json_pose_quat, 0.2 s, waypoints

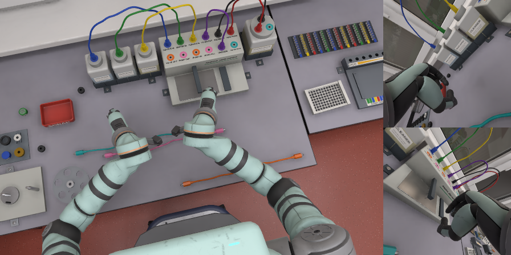R 504 -150 816, 15 -29 -94, 91 -32 25, 6, tips 14 26 90, 15 52 92, 5 37 63. L 499 140 816, 18 24 -96, -94 -25 -24, 6, tips 15 -26 90, 15 -52 92, 6 -37 63. Base. Camera 188 -15 1801, 25 -6 -97, -22 -98 0
{"right": {"position": [0.504, -0.150, 0.816], "rotation": [0.165, 0.812, 0.559, -0.019], "gripper": 0.006, "thumb": [0.014, 0.026, 0.090], "index": [0.015, 0.052, 0.092], "middle": [0.005, 0.037, 0.063]}, "left": {"position": [0.499, 0.140, 0.816], "rotation": [0.150, -0.789, 0.595, 0.001], "gripper": 0.006, "thumb": [0.015, -0.026, 0.090], "index": [0.015, -0.052, 0.092], "middle": [0.006, -0.037, 0.063]}, "base": [0.000, 0.000, 0.000]}

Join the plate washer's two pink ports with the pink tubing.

{"right": {"position": [0.476, -0.151, 0.798], "rotation": [0.191, 0.760, 0.611, -0.114], "gripper": 0.005}, "left": {"position": [0.472, 0.157, 0.798], "rotation": [0.200, -0.749, 0.626, 0.090], "gripper": 0.007, "index": [0.015, -0.053, 0.092], "middle": [0.005, -0.037, 0.063]}, "base": [0.000, 0.001, 0.000]}
